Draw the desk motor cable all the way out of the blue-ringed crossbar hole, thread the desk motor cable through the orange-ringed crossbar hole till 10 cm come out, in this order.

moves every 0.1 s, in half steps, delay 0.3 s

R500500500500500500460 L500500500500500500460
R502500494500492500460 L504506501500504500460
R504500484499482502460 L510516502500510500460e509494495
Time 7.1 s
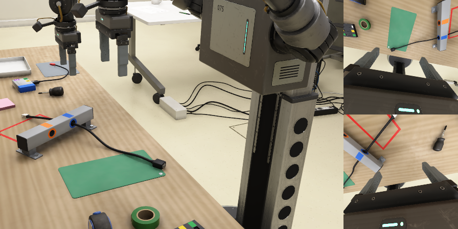C524 R422611582500600500455500589110e448524635 L470578492500600500455500589110e530504473

R508500473499468504460 L516530502500516500460e513496488
R510500463497456503460 L523540502500520500464e511504478
R514500454497444503460 L528552505500526500500e508516469
R515502446494436504471 L532560506500532500500
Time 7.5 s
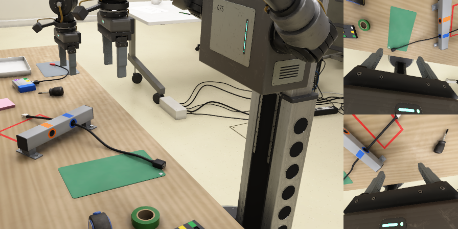C524 R422611580499600500448500586083e448524634 L471580492500600500459500591084e530503472

R516502442494430504500 L535566505500536500500
R517502440494426504500 L536568506500536500500
R518504438492426503500e506494462 L536568508502536501500
R518506438493426502500 L538570508502536501500
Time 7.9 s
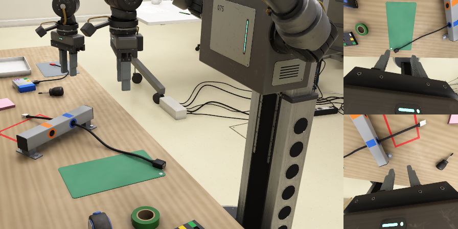C524 R424611570497600496419500559033e448523629 L477591493500600500477500597056e532506467

R517510440493426502500 L538568506500536500500
R519514441491426501500 L536568506500536500500
R520522443492424499500 L536568506500538500500
R519528447493424497500e504512452 L536570508500538500500
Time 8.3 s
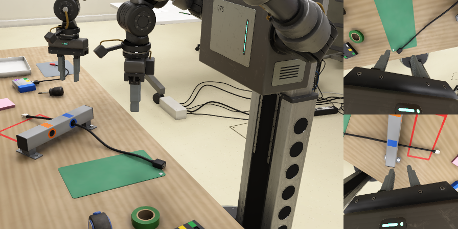C524 R428612558499600491401500511033e449522621 L484605494500600500502500600056e532512461

R517534451493426497500e504514450 L536568508500536500500
R516536455493426497500e501526453 L536568508500534500500
R515538463494432498500e498536456 L534562507500532500500
R512536470495442496500 L530554505500528500500
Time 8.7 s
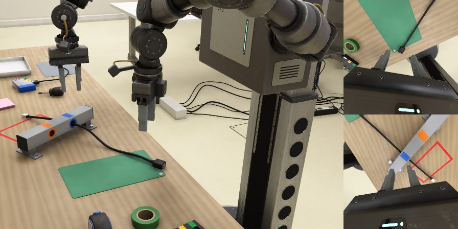C524 R431617547506599487409500459033e449524612 L491619495500600500528500596056e530519457

R509528476497454497500 L524542505500524500500
R509522482497464497500e502524473 L517532505500518500500
R506512490498478499500e499520487 L512520503500512500500
R501506496498490499500
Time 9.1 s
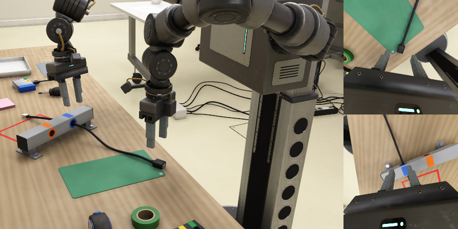C524 R434624540514598488435500424033e449530603 L498631497500600500548500588056e527527455

hold
hold
hold
L499520497500496500500
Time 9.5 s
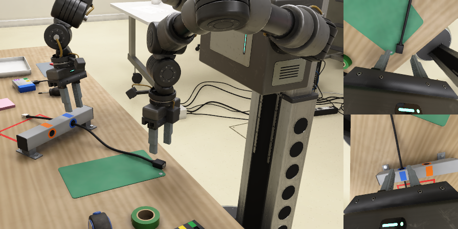C524 R435627537517598489446500416033e450534599 L500635497500600500554500584056e526530454

L495540496500492500500
L495554496500492500500
R500500500 L497554497500492500500
L498544499500494500500
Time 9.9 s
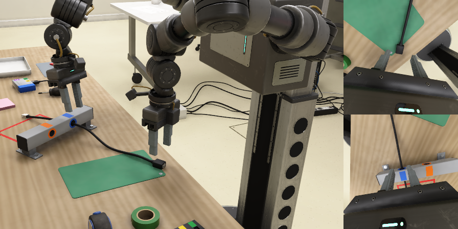C524 R435626538517598489446500416033e450534599 L500637497500600500553500585056e526531454

L500532500500494500500
L500516500
hold
L500500500
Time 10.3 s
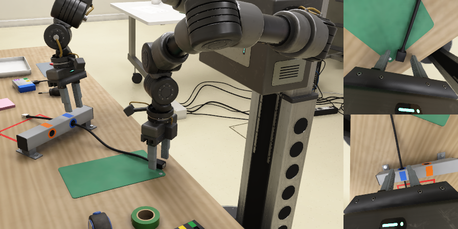C524 R435627538517598489446500416033e450534599 L499647496500600500548500588056e523541453

L502500501500500500460
L502500501500500500460
L500500500500500500460
L500500500500500500460
L500500500500500500471
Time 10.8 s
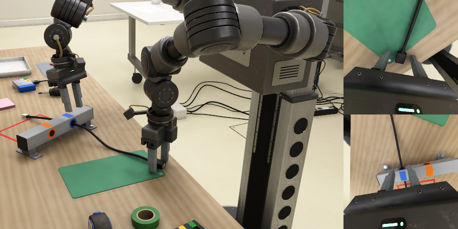C524 R435627538517598489446500416033e450534599 L499648496500600500547500588051e522542453

hold
L503498499
L513488488
L525476473500502500500
R508508497 L542464458500504500500e549464461
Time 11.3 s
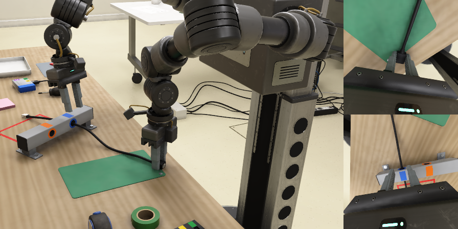C524 R435627538517598489446500416033e450534599 L499648496500600500547500588023e522542453

R514516492 L556456445500504500500
R520526486 L569462433500504500500e590486428
R524532483 L577474423501504498500
R524540483502500501500 L578488421501504498500
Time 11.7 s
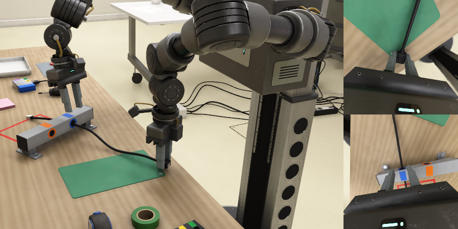C524 R435627537517598489446500416033e450534599 L503644491500600500549500587023e528538449

R520544486 L576494422500504500500e612522434
R514546492 L567496434500504500500e605528445
R508544497 L558496445
R503540499 L545498455498502499500
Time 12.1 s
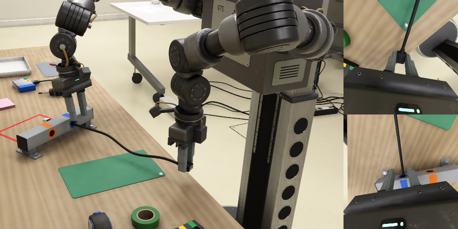C524 R439633534517598490446500416033e449538596 L518638477500600501551499586023e547536434

R498530499 L532498467498502499500
R499518502 L520500482
L513500490
R503498499
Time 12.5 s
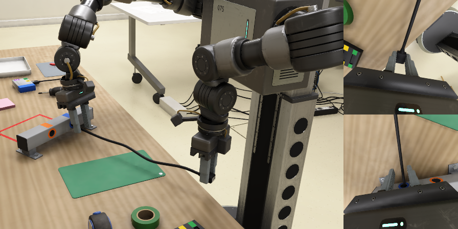C524 R441642533517598490446500416033e449544594 L529638465500600501553500585023e566541425

hold
L511502494
hold
hold
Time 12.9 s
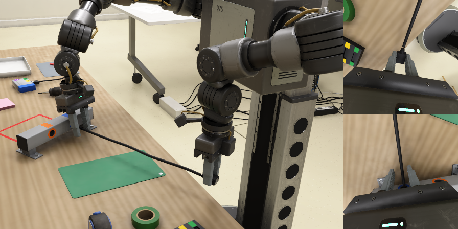C524 R441645534517598490446500416033e449546594 L530637463499600501554500584023e570541424

R503496499 L508500495
hold
hold
L509502493
hold
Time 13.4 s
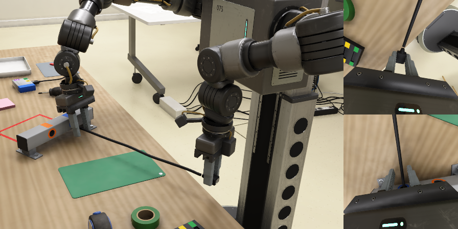C524 R441644533517598490446500416033e449546594 L531638463499600501554500584023e570541424

hold
hold
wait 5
R503500499
hold
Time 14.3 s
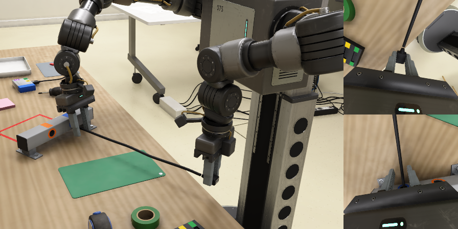C524 R441644533517598490446500416033e449546594 L531638463500600500553500584023e570541424

R499500502500502500500
hold
hold
R500500500500500500466
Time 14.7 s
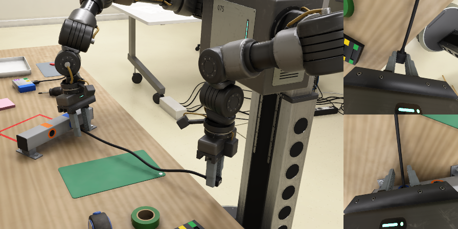C524 R441644533517598490446500416033e449546594 L532638462500600500553500585023e570541424

R500500500
hold
hold
hold
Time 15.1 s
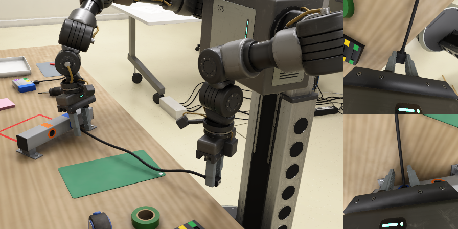C524 R441644533516598490445500416033e449546594 L532638462500600500553500585023e569541424

hold
hold
R514500492 L514500492
R531500480 L533500481
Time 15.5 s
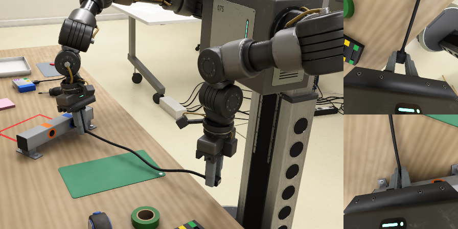C524 R441644533517598490445500416006e449546594 L532638462500600500553500585023e569541424

R551500468 L551500468
R562498462 L560500461
R552498460 L554498461
R534496457 L537496465
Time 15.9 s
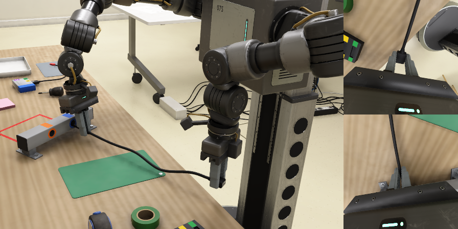C524 R446644530517598490445500416006e450546591 L537638459500600500553500585023e577542422

R501496447 L516494465e539500500
R475496432 L495494464
R457496428 L482496463
R453498432 L478498468
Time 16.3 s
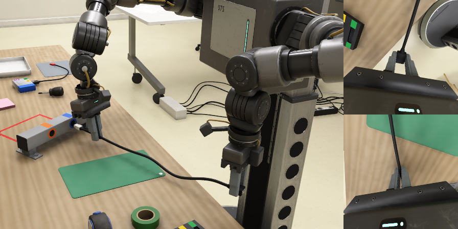C524 R454644522516598490445500416006e452547586 L545637452500600500553500585023e589545420

R462498455 L480498479
R472500478 L483498493
R477498499 L483498504
R479500509 L480498512
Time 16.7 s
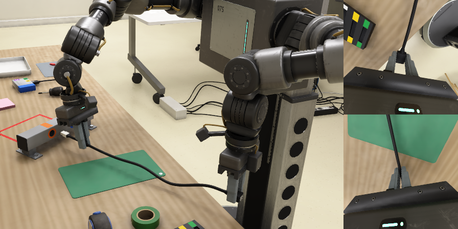C524 R446643509517598490445501416006e461551572 L542637445500600500553499585023e591544420

R474500516 L474500516
R471500519 L471500519
R463500522 L463500524
R457500528 L457498528
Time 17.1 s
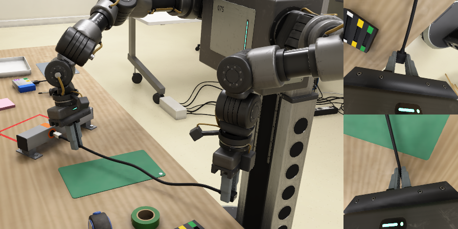C524 R440643509517598490445500416006e463554568 L537637447500600500553500585023e586543421

R454500529 L454498529
R457500528 L457500528
R465500523 L463500524e455490510
R471500519 L471500519e464490510
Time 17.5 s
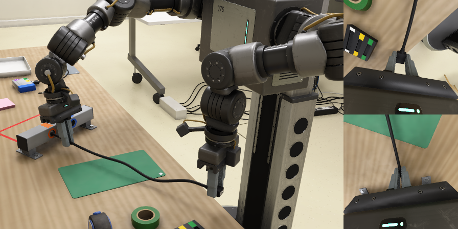C524 R434643513517598490445500416006e462554570 L530637451500600500553500585023e578542422

R482498512 L483498511e481494505
L493500506e493498502
hold
hold
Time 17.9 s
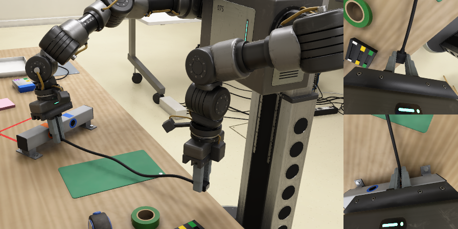C524 R427643518517598490445501416006e461556571 L523637456500600500553500585023e568540424

hold
R500500500
R500500500500498500528
hold
hold
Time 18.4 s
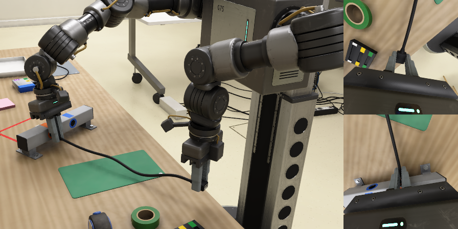C524 R426643518517598490445500416006e461556572 L523637456500600500553500585023e567540425

hold
hold
R500494500 L488502508
R500482500 L472506517
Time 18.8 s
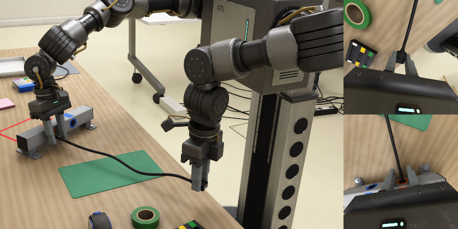C524 R426643518517598490446500416034e461556571 L523637456500600500553500585023e567540425

R500468500 L452510529
R500460500 L435514539
R504454500 L426518546
R510450497 L424522546501502503500
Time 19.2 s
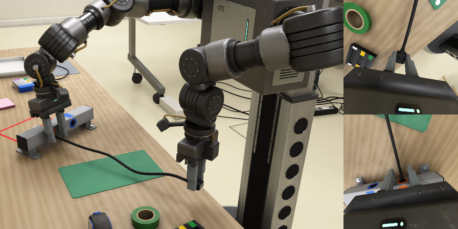C524 R426641518516598490446500416034e461555571 L520638458500600500553500585023e564540426

R516450493 L435528541e427512538
R517450489 L446532533e437518535
R520452486 L458532524
R520456486 L469528518
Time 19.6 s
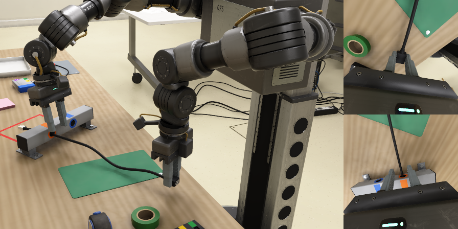C524 R427631517516598490446500416034e461548573 L505642467500600500554499584023e548543432

R519464490 L482516512
R514470492 L493506506
R508482497
R504492500
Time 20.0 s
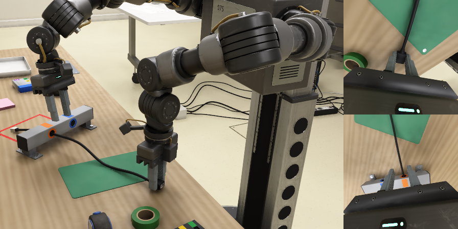C524 R432622515516598490446500416034e463540572 L497648472500600501554500584023e538547438

hold
R500500500
L500500500
hold
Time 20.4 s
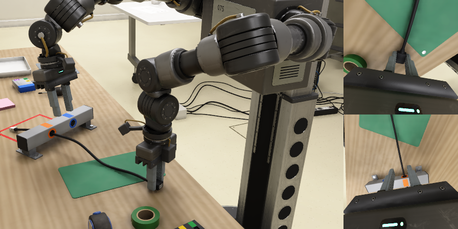C524 R433619514517598490446500416034e463538572 L497648472499600501554500584023e538547438

hold
R499500502
R499502502
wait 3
L500500500498500499533
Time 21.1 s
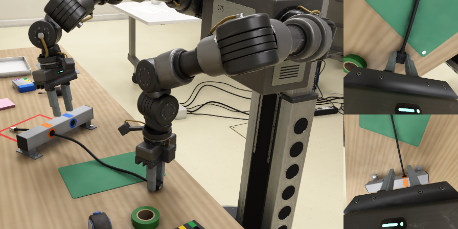C524 R433619514517598490446500416034e463539572 L497648472500600500554500584023e538547438

hold
L500500500500500500500
hold
hold
hold
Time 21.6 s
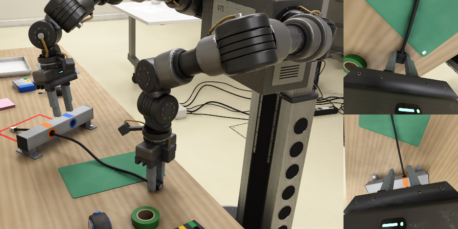C524 R433620514517598490446500416034e463539572 L497648472500600500554500584035e537547438

L502486501
L504444500
L509406495
L520390486
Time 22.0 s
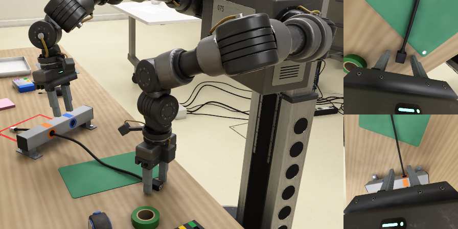C524 R433620514517598490446500416034e463539572 L497648472500600500554500584056e538547438

L527402485e546432492
L520442488
R498500499
L500500500
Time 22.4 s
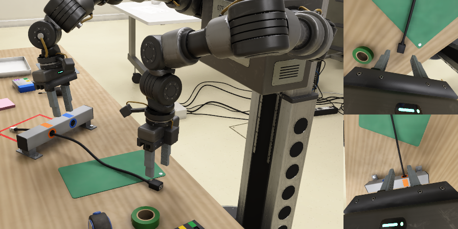C524 R433620514517598490446500416034e463539572 L500631470499600500554500584056e545534436

hold
hold
hold
hold
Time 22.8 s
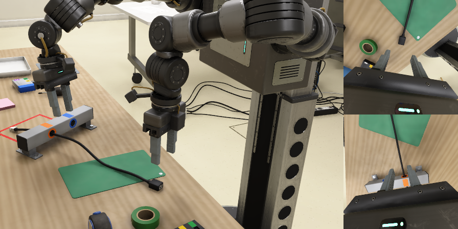C524 R432619514517598490446500416034e463539572 L501626469500600500554500584056e547532436

L500500500
hold
hold
hold
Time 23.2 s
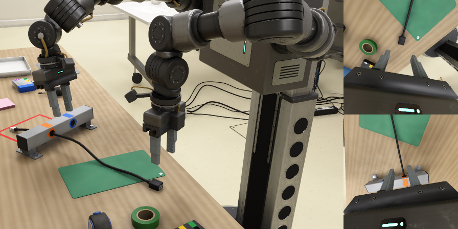C524 R432619514517598490446500416034e463539572 L501626469500600500554500584056e547532436

hold
hold
hold
hold
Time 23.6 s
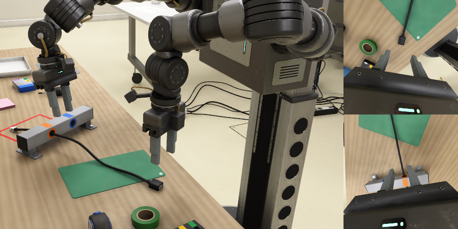C524 R432619514517598490446500416034e463539572 L501626469500600500554500584056e547532436

hold
hold
hold
hold
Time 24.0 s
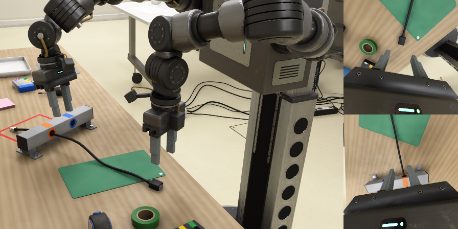C524 R432620514517598490446500416034e463539572 L501626469500600500554500584056e547532436

done
